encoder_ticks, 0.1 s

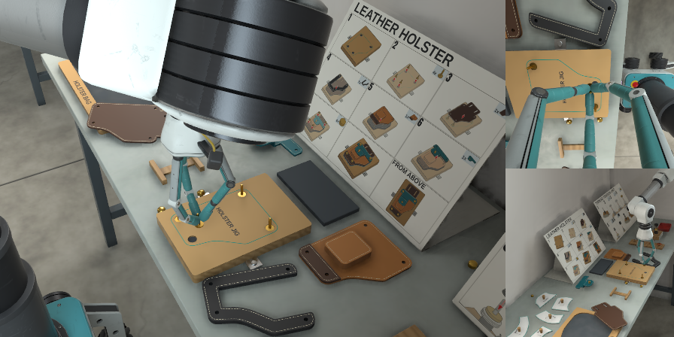R joints 88 53 -119 119 -108 65 100, 352 -192 80, 0 -1 -100, -87 49 -1, 1, tips 0 -6 199, 6 4 200, -7 4 200. Torso joints 411. Base. Camera 133 -782 704, 36 67 -64, 88 -47 0
3054,2657,699,3406,820,2791,3185,1,0,-6,199,6,4,200,-7,4,200,411,0,0,2048

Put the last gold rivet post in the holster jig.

3047,2639,706,3419,814,2797,3215,0,0,-2,198,0,0,197,0,2,197,411,0,0,2048
